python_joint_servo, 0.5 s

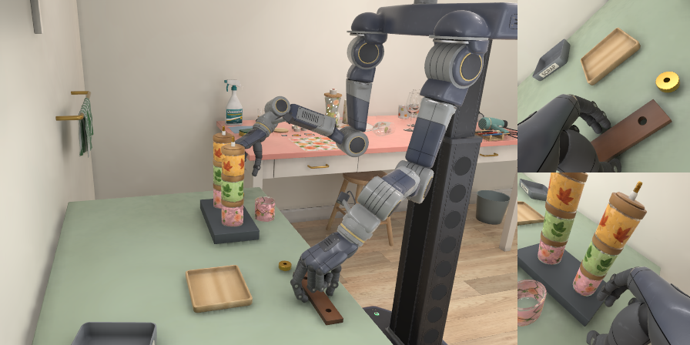R joints 18 6 -15 104 26 -68 -14, 492 -131 907, 10 26 -96, 95 26 17, 42, tips 15 18 124, 24 76 126, 7 75 125, -10 40 66, -21 39 60. L joints 6 16 36 84 17 -69 -46, 479 390 815, 0 0 -100, -100 1 0, 44, tips 15 -17 124, 24 -76 125, 6 -76 125, -10 -40 67, -21 -39 60. Torso joints 642. Base. Camera 838 1118 1344, -28 -91 -32, -96 28 3
right.servo_j([0.305, 0.109, -0.261, 1.816, 0.457, -1.189, -0.251])
right.gripper.move(0.042)
right.move_thumb(0.015, 0.018, 0.124)
right.move_index(0.024, 0.076, 0.126)
right.move_middle(0.007, 0.075, 0.125)
right.move_ring(-0.010, 0.040, 0.066)
right.move_little(-0.021, 0.039, 0.060)
left.servo_j([0.103, 0.274, 0.632, 1.460, 0.291, -1.212, -0.804])
left.gripper.move(0.044)
left.move_thumb(0.015, -0.017, 0.124)
left.move_index(0.024, -0.076, 0.125)
left.move_middle(0.006, -0.076, 0.125)
left.move_ring(-0.010, -0.040, 0.067)
left.move_little(-0.021, -0.039, 0.060)
torso.move(0.642)
base.move(0.000, 0.000, 0.000)

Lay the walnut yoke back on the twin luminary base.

right.servo_j([0.435, 0.271, -0.319, 1.628, 0.545, -1.385, -0.701])
right.move_index(0.024, 0.075, 0.126)
left.servo_j([0.103, 0.274, 0.632, 1.458, 0.290, -1.211, -0.804])
left.move_thumb(0.015, -0.017, 0.125)
left.move_little(-0.020, -0.039, 0.060)
